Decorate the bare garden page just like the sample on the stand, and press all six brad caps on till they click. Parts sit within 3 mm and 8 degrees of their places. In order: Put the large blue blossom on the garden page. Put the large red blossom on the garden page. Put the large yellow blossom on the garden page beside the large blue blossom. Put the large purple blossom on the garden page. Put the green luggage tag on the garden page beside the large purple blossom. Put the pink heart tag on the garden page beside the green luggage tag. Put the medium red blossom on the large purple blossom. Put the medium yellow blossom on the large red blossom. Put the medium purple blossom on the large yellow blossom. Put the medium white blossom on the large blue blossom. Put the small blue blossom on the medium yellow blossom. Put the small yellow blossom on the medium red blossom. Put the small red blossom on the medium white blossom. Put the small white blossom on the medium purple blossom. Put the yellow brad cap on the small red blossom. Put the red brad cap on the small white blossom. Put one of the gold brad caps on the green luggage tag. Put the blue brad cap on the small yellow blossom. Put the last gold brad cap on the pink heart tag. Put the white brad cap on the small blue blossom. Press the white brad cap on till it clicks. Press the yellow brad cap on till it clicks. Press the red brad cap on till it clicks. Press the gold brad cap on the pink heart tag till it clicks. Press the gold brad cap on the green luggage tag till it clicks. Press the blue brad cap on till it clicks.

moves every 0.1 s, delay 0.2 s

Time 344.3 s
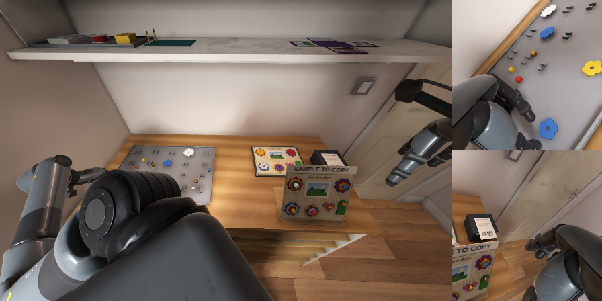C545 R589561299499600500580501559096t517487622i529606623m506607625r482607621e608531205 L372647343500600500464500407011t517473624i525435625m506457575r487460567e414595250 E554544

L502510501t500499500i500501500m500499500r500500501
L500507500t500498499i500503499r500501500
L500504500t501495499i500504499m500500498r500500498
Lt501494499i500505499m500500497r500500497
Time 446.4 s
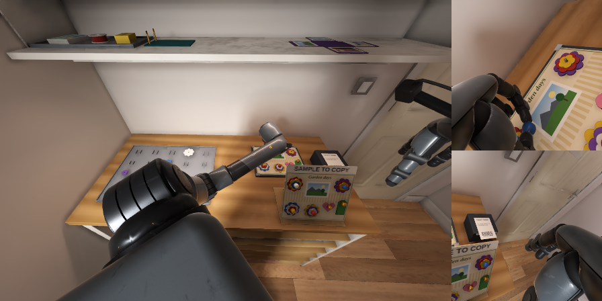C545 R589561299499600500580501559096t517487622i529606623m506607625r482607621e608531205 L562643395499600500456499410003t516468608i525442609m506455564r486458557e479615319 E554544

L550502512501510498500
L546504511500509498500
L536508508500507499500
L524510505501505499500
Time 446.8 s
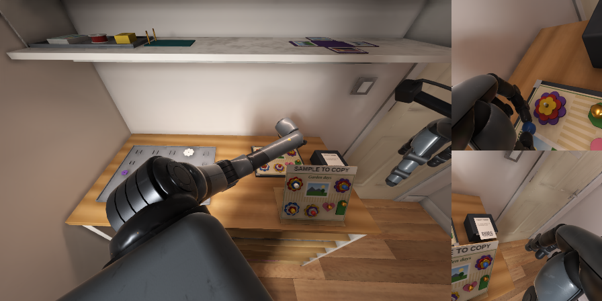C545 R589561299499600500580501559096t517487622i529606623m506607625r482607621e608531205 L584644401499600500443499418003t516468608i525442609m506455564r486458557e497605325 E554544

L511508502
L503503500
hold
hold
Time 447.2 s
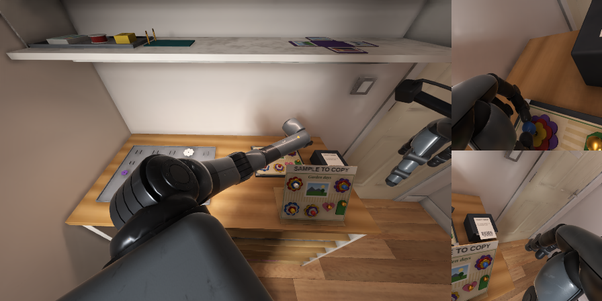C545 R589561299499600500580501559096t517487622i529606623m506607625r482607621e608531205 L592647404500600500439500421003t516468608i525442609m506455564r486458557e508597327 E554544

hold
hold
L499502500
L499504500
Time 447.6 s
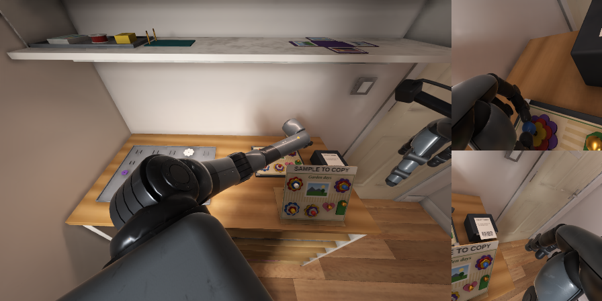C545 R589561299499600500580501559096t517487622i529606623m506607625r482607621e608531205 L592647404500600500439500421003t516468608i525442609m506455564r486458557e508597327 E554544

L499504500
L500503500
L500504500
L500505500
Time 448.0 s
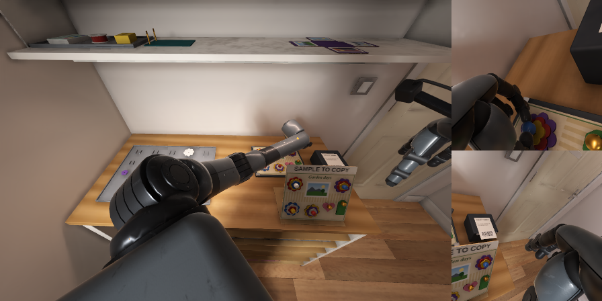C545 R589561299499600500580501559096t517487622i529606623m506607625r482607621e608531205 L592648404500600500439501421003t516468608i525442609m506455564r486458557e508598326 E554544

hold
hold
hold
Lt501498499i500503498
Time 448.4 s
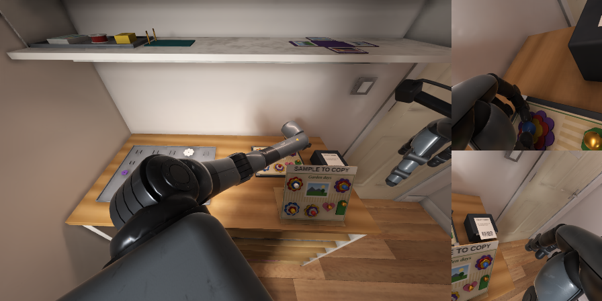C545 R589561299499600500580501559096t517487622i529606623m506607625r482607621e608531205 L592650404500600500439500421003t516468608i525442609m506455564r486458557e509597326 E554544

Lt501500500i500501500
Lt500501500i500499500
Lt500502500i500498500
Lt500502500i500497500
Lt500503500i500497500
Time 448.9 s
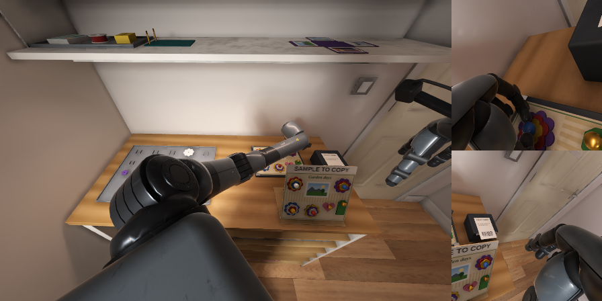C545 R589561299499600500580501559096t517487622i529606623m506607625r482607621e608531205 L592650404500600500439500421005t516470608i525441610m506455564r486458557e509597326 E554544

Lt501505500i501493500m500501504r500501504
Lt501503500m500501507r500501505
Lm500501507r500501505
Lm500500506r500501505
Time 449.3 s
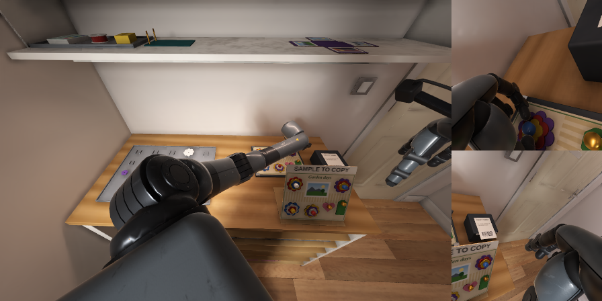C545 R589561299499600500580501559096t517487622i529606623m506607625r482607621e608531205 L592650404500600500439500421011t517474608i526436610m506456566r487458559e509597326 E554544

L500498500m500500504r500501505
L500496500m500500503
L495493498500501500500
L485491495r500500501
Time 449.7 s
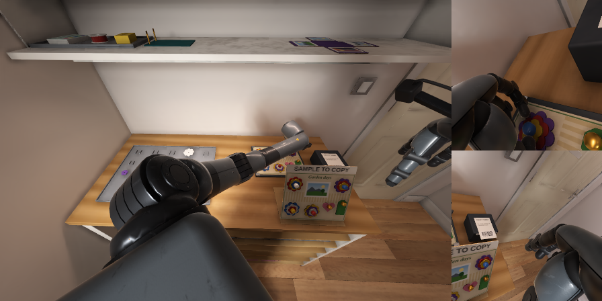C545 R589561299499600500580501559096t517487622i529606623m506607625r482607621e608531205 L592649404500600500439500421013t517474608i526433610m506456574r487460565e509597326 E554544

L472492492500502500500
L461494489500504500500e455524499
L453497485499505500500
L449499484499505500500
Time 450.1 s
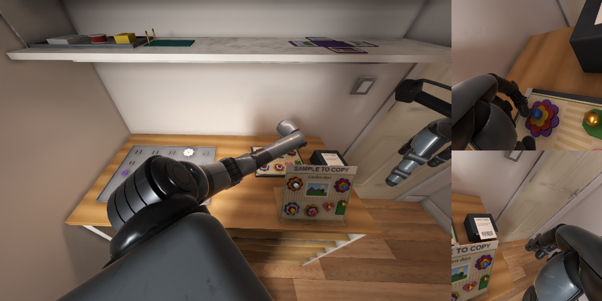C545 R589561299499600500580501559096t517487622i529606623m506607625r482607621e608531205 L584646401500600501436501423013t517474608i526433610m506456575r487460567e500603326 E554544

L449500484500506500500
L449500483500506501500
L449499483499505501500
L448500483499506500500
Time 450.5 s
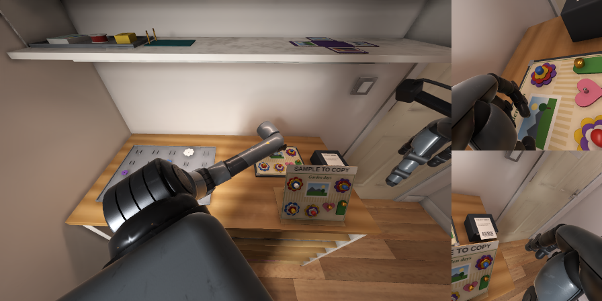C545 R589561299499600500580501559096t517487622i529606623m506607625r482607621e608531205 L563646393501600501430501429013t517474608i526433610m506456575r487460567e478613322 E554544

L449500483499506500500
L449500484499505500500
L450500483499506500500
L450500483500506501500
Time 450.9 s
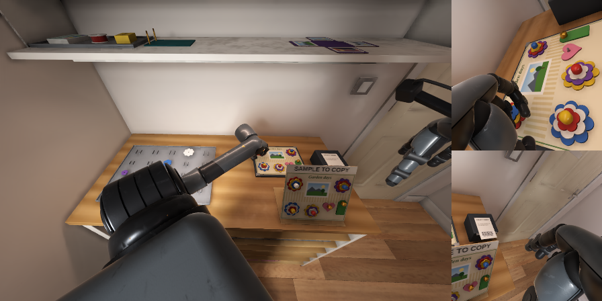C545 R589561299499600500580501559096t517487622i529606623m506607625r482607621e608531205 L541645385501600501424501435013t517474608i526433610m506456575r487460567e456616315 E554544

L449500483500506501500
L449500483499505500500
L449500483499505500500
L449500483500506500500
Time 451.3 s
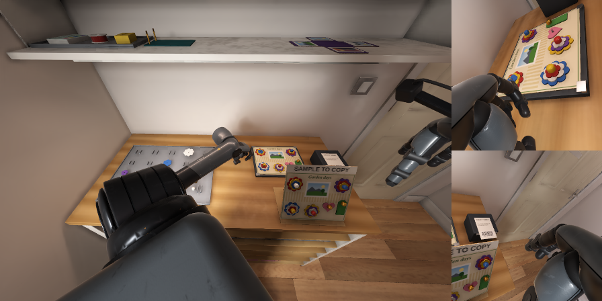C545 R589561299499600500580501559096t517487622i529606623m506607625r482607621e608531205 L519646378500600501419501442013t517474608i526433610m506456575r487460567e437613305 E554544

L448500482500506500500
L448500482500506501500
L449499482500506501500
L450500483499505500500
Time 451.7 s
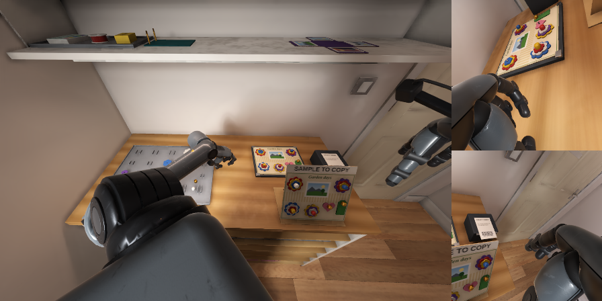C545 R589561299499600500580501559096t517487622i529606623m506607625r482607621e608531205 L497646370500600501414501449013t517474608i526433610m506456575r487460567e420607291 E554544

L451501483499505500500
L452502483500505500500
L458506485500505501500
L469511489499504501500
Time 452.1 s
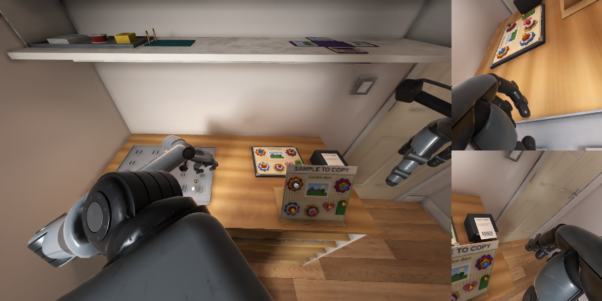C545 R589561299499600500580501559096t517487622i529606623m506607625r482607621e608531205 L475646362500600501410501457013t517474608i526433610m506456575r487460567e410597277 E554544

L482510493
L492505498
L498502500500500500500
hold
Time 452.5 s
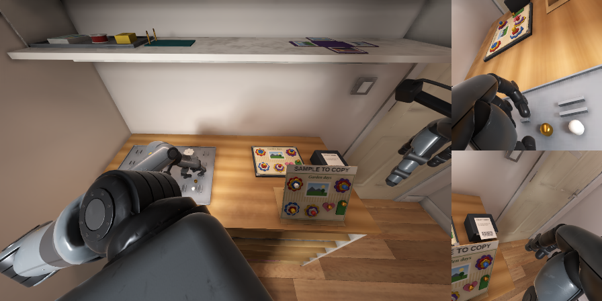C545 R589561299499600500580501559096t517487622i529606623m506607625r482607621e609531205 L464650358500600500408500461013t517474608i526433610m506456575r487460567e407592269 E554544

hold
L502505495500502500500
L504510491500505500500
L504512493500504500500
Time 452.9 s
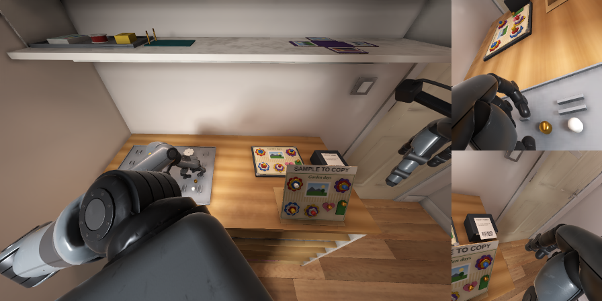C545 R589561299499600500580501559096t517487622i529606623m506607625r482607621e608531205 L464650358500600500408500462013t517474608i526433610m506456575r487460567e407592269 E554544

L502512496500503500500
L501510499
L500507500
L500503500
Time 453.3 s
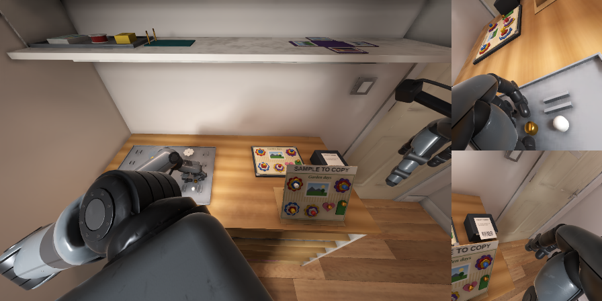C545 R589561299499600500580501559096t517487622i529606623m506607625r482607621e608531205 L465655355500600500406500467013t517474608i526433610m506456575r487460567e407593268 E554544

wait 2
Lt500497500i500503500
Lt500495500i499505500
hold
Li499505500
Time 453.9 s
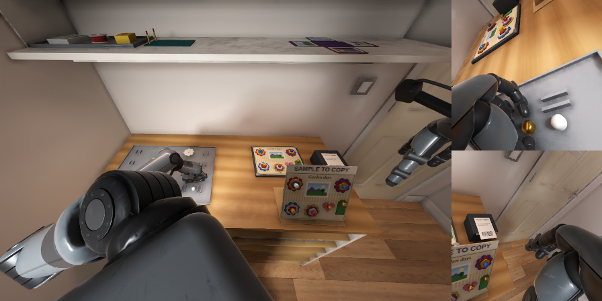C545 R589561299499600500580501559096t517487622i529606623m506607625r482607621e608531205 L465656355500600500406500467011t517473608i526434609m506456575r487460567e407593268 E554544

Li499505500
Lt500499500i499505500
Lt500498500i499505500
Lt500501499i500501499
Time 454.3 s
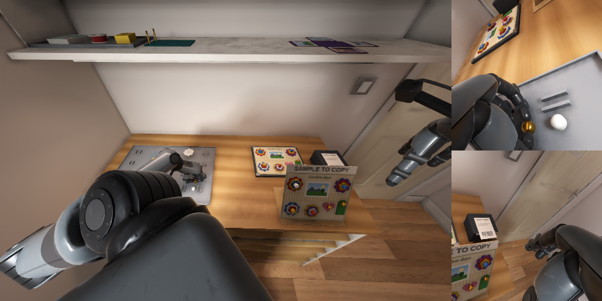C545 R589561299499600500580501559096t517487622i529606623m506607625r482607621e608531205 L465656355500600500406500467005t517469608i525440609m506456575r487460567e407593268 E554544

Lt501498498i500503497m500500498r500500498
Lt501497498m500500497r500500497
Lt501495499i500504499m500500497
Lt500498500i500502500m500500497r500500497
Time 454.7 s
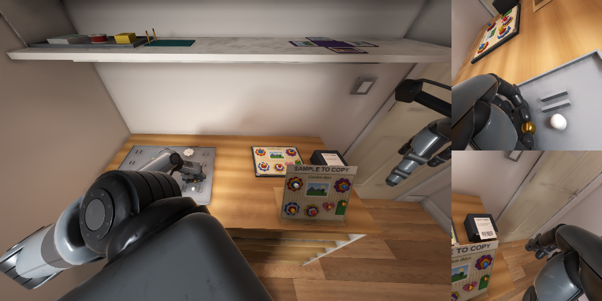C545 R589561299499600500580501559096t517487622i529606623m506607625r482607621e608531205 L465656355500600500406500467004t517470607i525442608m506456574r487460566e407593268 E554544

L500499500t500499500m500500497r500500497
L500497500m500500497
L501493500r500499498
L504486501r500499499
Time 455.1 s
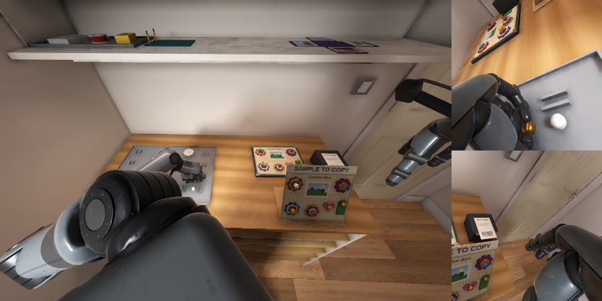C545 R589561299499600500580501559096t517487622i529606623m506607625r482607621e608531205 L465656355500600500406500467004t517470607i525442609m506456570r487460562e407593268 E554544

L509480502500499500500t501497499
L523479505
L538483509500498500500e506511520
L548490512500498500500e512517527
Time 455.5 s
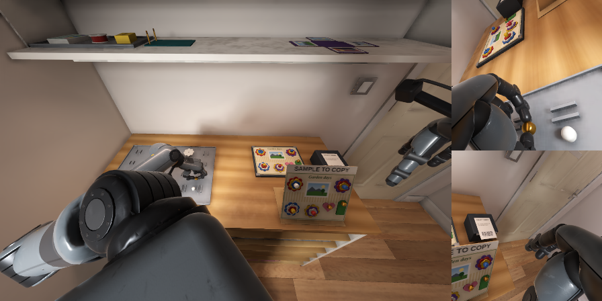C545 R589561299499600500580501559096t517487622i529606623m506607625r482607621e609531205 L468650356500600500406500466004t517470607i525442609m506456568r487459560e407592269 E554544

L552496512500498500500
L554499512500498500500
L553500512500497500500
L553500512500497499500t500497499i500503499
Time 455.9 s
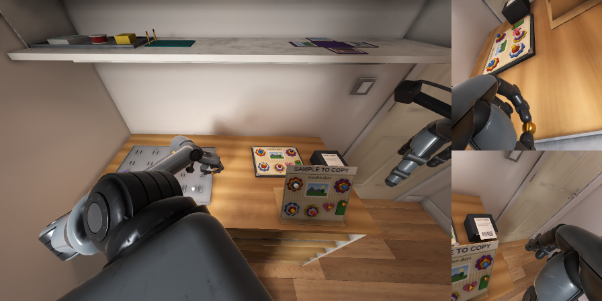C545 R589561299499600500580501559096t517487622i529606623m506607625r482607621e608531205 L489646360500600500407500463004t517469607i525442609m506456568r487459560e411598280 E554544

L554500511500498499500i500504499m500500499
L554500511500498500500t501496499m500499498r500499499
L553500511500498500500t501495499i500504498r500499498
L554500511501498499500m500499498r500499497e539516527
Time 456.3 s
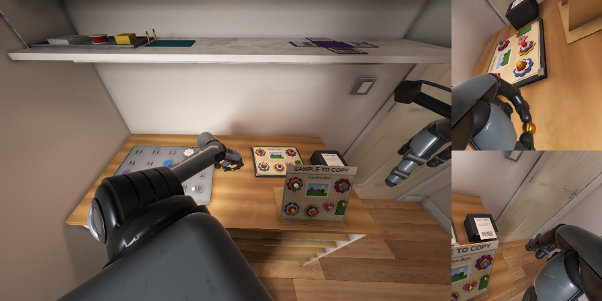C545 R589561299499600500580501559096t517487622i529606623m506607625r482607621e608531205 L512646366500600500409500460003t517469607i525442609m506456568r487459560e422607296 E554544

L554500511501497499500i500504498m500500498e543515525
L553500511m500500498e544511524
L553500511500498500500
L553500511500498500500
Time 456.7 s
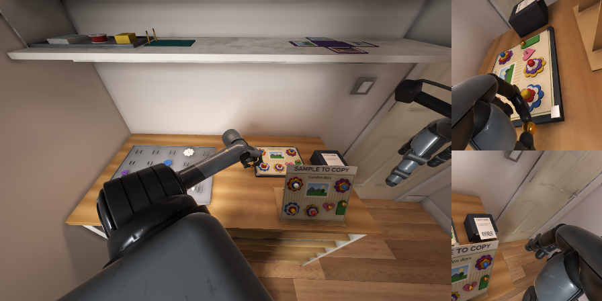C545 R589561299499600500581501559096t517487622i529606623m506607625r482607621e608531205 L535646371500600500410500456003t517469607i525442609m506455565r486458558e439613309 E554544

L554500510500498499500
L553500510500497499500
L553501510
L550502509501498500500
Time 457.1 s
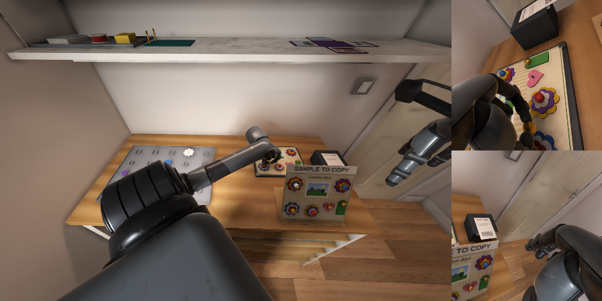C545 R589561299499600500580501559096t517487622i529606623m506607625r482607621e608531205 L559646376500600499412499453003t517469607i525442609m506455564r486458557e459614319 E554544

L547504508
L536508507501499499500
L524511504500499499500
L511508501500499499500
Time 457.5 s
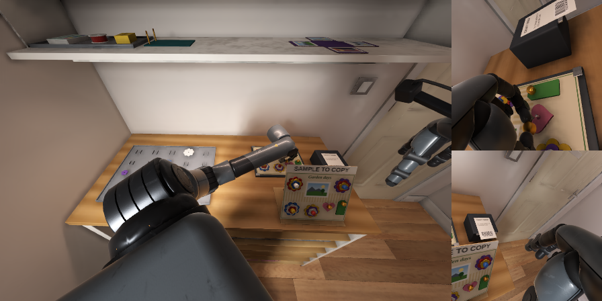C545 R589561299499600500580501559096t517487622i529606623m506607625r482607621e608531205 L580647381499600500413499450003t517469607i525442609m506455564r486458557e480611324 E554544

hold
Lt501496499m500500499r500500499
Lt501498499i500502499m500500501r500500501
L500501500m500500502r500501502
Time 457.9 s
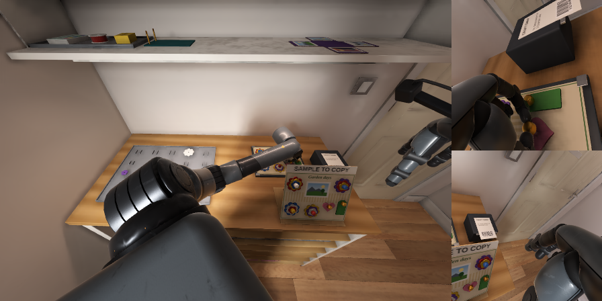C545 R589561299499600500580501559096t517487622i529606623m506607625r482607621e608531205 L584649382500600500414500449003t517469607i525442609m506455564r486458557e487610324 E554544

L500502500m500501503r500501503
L499503500m500501503
L499504500
L500504500
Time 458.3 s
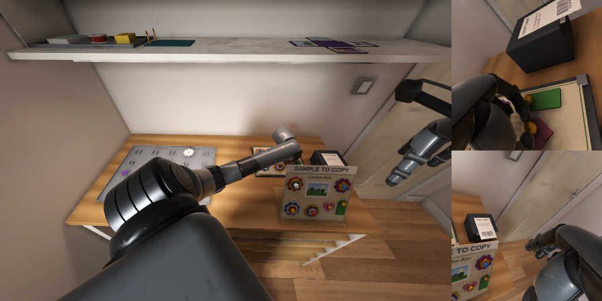C545 R589561299499600500580501559096t517487622i529606623m506607625r482607621e608531205 L584650382500600500414500449003t517469607i525442609m506456566r487459559e487610324 E554544

L500504500
L500504500
hold
L500501499
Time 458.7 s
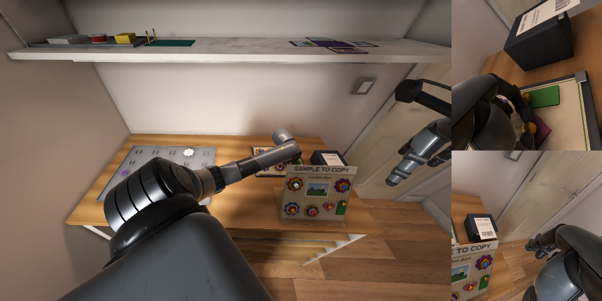C545 R589561299499600500580501559096t517487622i529606623m506607625r482607621e608531205 L584651382500600500414500449003t517469607i525442609m506456568r487459560e487610324 E554544

hold
hold
Lt501498500i500502499m500500501r500500501
Lt500499500i500501500m500500501
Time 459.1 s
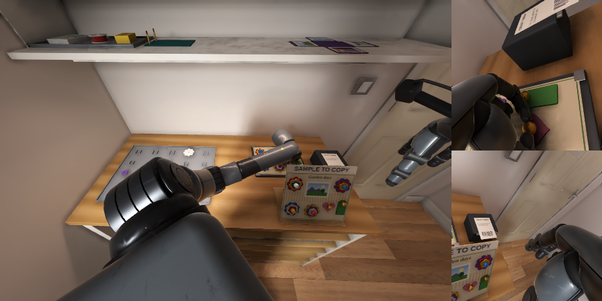C545 R589561299499600500580501559096t517487622i529606623m506607625r482607621e608531205 L584652382500600500414500449003t517469607i525442609m506456568r487459560e487611323 E554544

Lt500501500i500499500m500500499r500500499
Lt500501500m500500499r500500499
Lt500502500i500498500
Lt500503500i500497500
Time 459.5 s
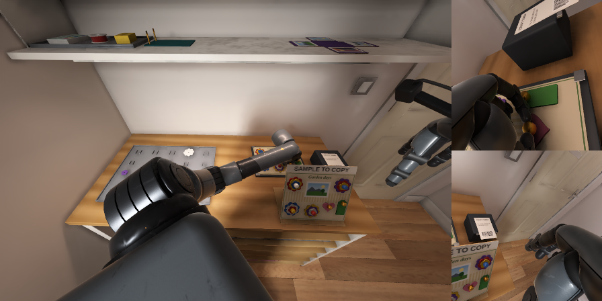C545 R589561299499600500580501559096t517487622i529606623m506607625r482607621e608531205 L584652382500600500414500449005t517470608i525441610m506456568r487459560e487611323 E554544

Lt500506501i501493500m500500501r500500501
Lt501503500m500500504r500501504
Lm500500505r500501505
Lt500499499m500500505r500501505
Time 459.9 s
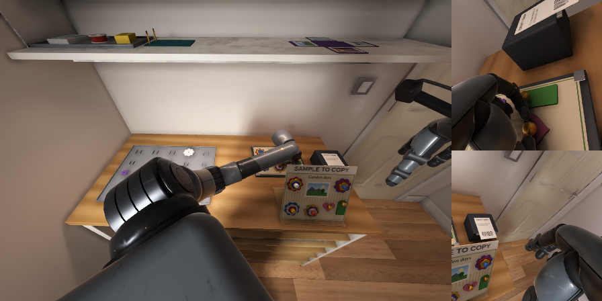C545 R589561299499600500580501559096t517487622i529606623m506607625r482607621e608531205 L584652382500600500414500449012t517475608i525436609m506456568r487459560e487611323 E554544

hold
L500497500m500500502r500500502
L500493500i500499499
L499486501500499500500
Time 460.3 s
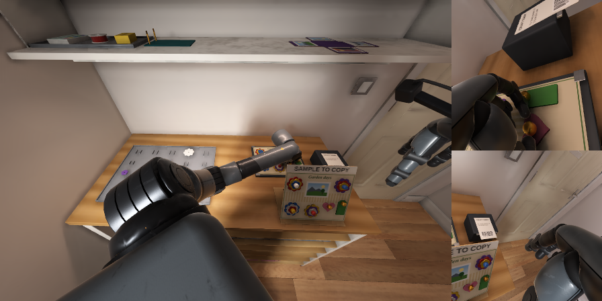C545 R589561299499600500580501559096t517487622i529606623m506607625r482607621e608531205 L584652382500600500414500449012t517474607i526434609m506457574r487460566e487611323 E554544

L496480501
L487474501500497500500
L477474503500495500500
L467482504500494500500
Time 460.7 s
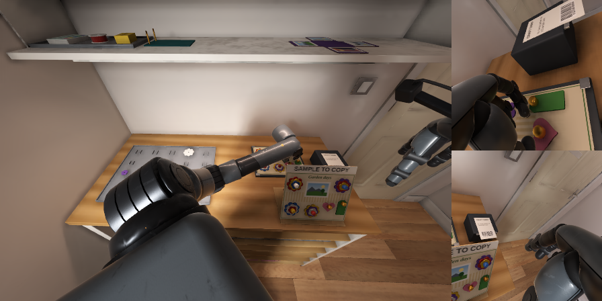C545 R589561299499600500580501559096t517487622i529606623m506607625r482607621e608531205 L583645382500600500415500448013t517474607i526433608m506457574r487460567e486610324 E554544

L461493504500494501500
L465498504499495501500
L474500503499497500500
L486500502
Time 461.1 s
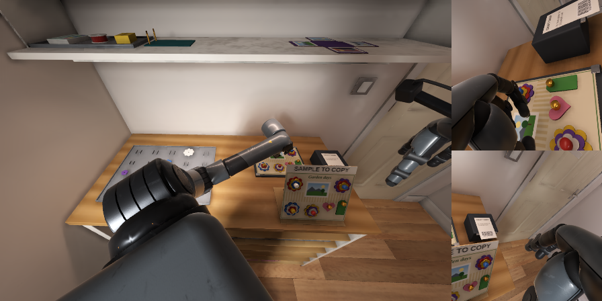C545 R589561299499600500580501559096t517487622i529606623m506607625r482607621e608531205 L568639383500600501420501441013t517474607i526433608m506457574r487460567e476612324 E554544

L496500500
L500500500
hold
hold
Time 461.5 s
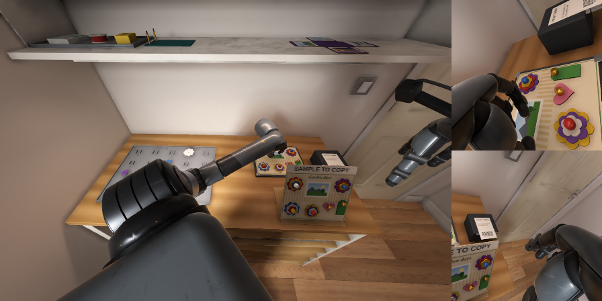C545 R589561299499600500580501559096t517487622i529606623m506607625r482607621e608531205 L563639384500600500421500439013t517474607i526433608m506457574r487460567e470613323 E554544

R500498500
R500494500e500494500 L500501500e500496497
R500490500e500490500 Le500492496
R499488499e500487500 Le499489496
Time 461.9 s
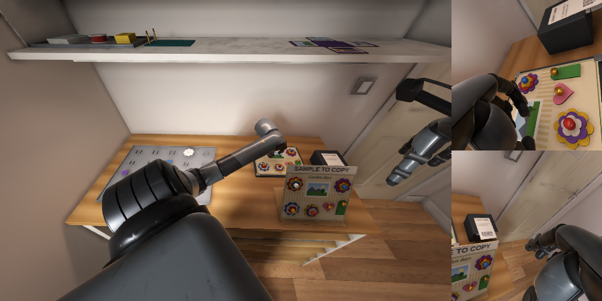C545 R590560299499600500580501559096t517487622i529606623m506607625r482607621e608531205 L563639384500600500421500439013t517474607i526433608m506457574r487460567e470613323 E554544

R499486499e500485500 L499501499e499488496
R500482500e500482500 Le499485495
R500481500e500481500 Le499484495
R500481500e500481500 Le500483495
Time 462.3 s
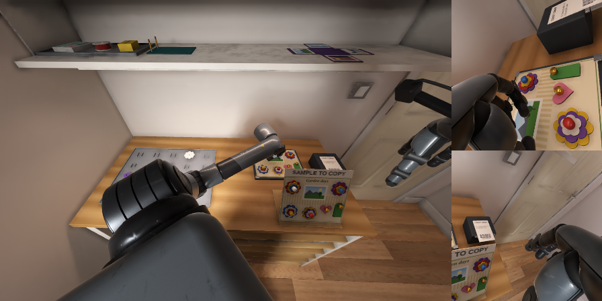C545 R589561299499600500580501559096t517487622i529606623m506607625r482607621e608532205 L563645384500600500421500439013t517474607i526433608m506457574r487460567e470615321 E554544

R500481500e500481500 Le500484495
R500481500e500481500 L500500499e500484496
R500483500e500483500 Le500486496
R500486500e500486500 L500499500e501488497
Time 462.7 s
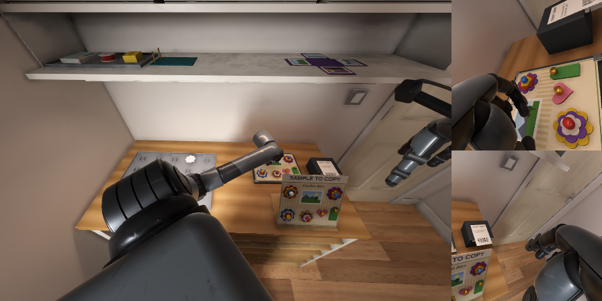C545 R589561299499600500580501559096t517487622i529606623m506607625r482607621e608532205 L563654384500600500421500439013t517474607i526433608m506457574r487460567e470616319 E554544

R500489500e500489500 Le501490498
R500492500e500493500
Re500496500
hold
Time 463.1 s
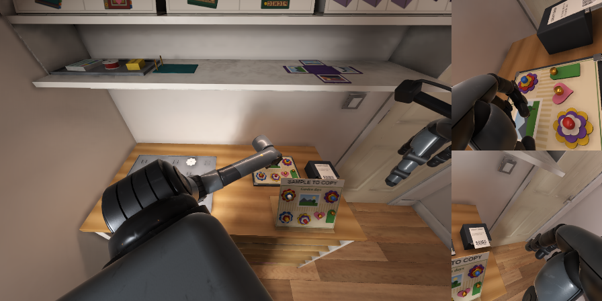C545 R589561299499600500580501559096t517487622i529606623m506607625r482607621e608531205 L563660384500600500421500439013t517474607i526433608m506457574r487460567e470617318 E554544

hold
hold
L489500496500497500500
L478501492500494500500
L467502487500492500500
